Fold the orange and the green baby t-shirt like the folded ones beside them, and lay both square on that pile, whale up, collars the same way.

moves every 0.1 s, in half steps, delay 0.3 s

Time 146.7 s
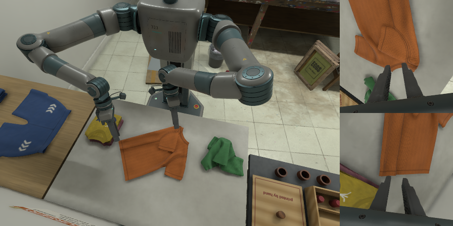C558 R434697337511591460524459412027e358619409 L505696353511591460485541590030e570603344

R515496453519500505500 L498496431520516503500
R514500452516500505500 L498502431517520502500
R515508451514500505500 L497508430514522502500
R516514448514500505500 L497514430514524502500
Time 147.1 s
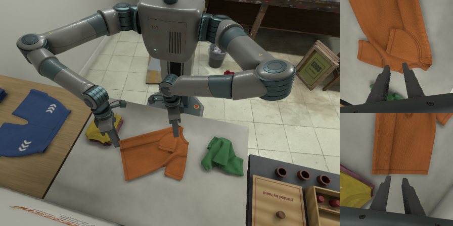C558 R437695329508596474526473407027e368616399 L504694340508596474491526596030e580603346

R516520445514500505500 L496522428514524502500
R516526442514500505500 L497528427514524502500
R518532441512500503500 L497536424514524502500e484536489
R518538441512500503500 L497540424513524500500
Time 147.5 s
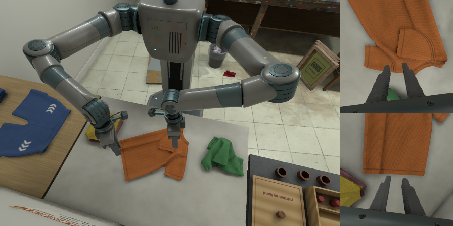C558 R439697320505599484526483405027e379617390 L504696328504599483504517599030e583607346

R518542441511500504500 L497544427513522500500
R516542445511500504500 L496546432511520502500
R515538451508500504500 L497542440510518503500
R513534460508500504500 L498536451507514502500
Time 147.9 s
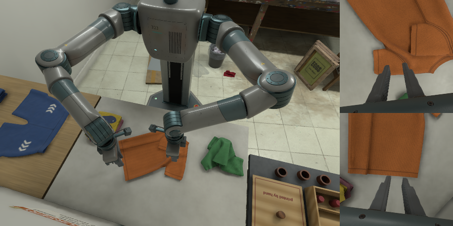C558 R442702311503600492527491404027e388621384 L503701316502600491516508598030e581612345

R508526471 L498526464506510501500
R505518481504500502500 L497518477503508500500
L499510488
hold
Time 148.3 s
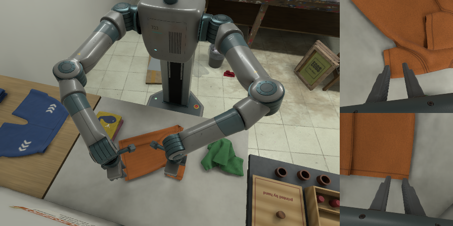C558 R445709301501600499527498404027e403627377 L503709304500600499527501596030e577619343

hold
R500498503
hold
hold
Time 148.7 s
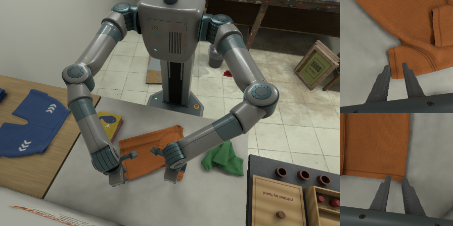C558 R446712298500600501527501404027e409630375 L503712301500600500531500595030e575622342

hold
L497498502
R498498504
L497496502
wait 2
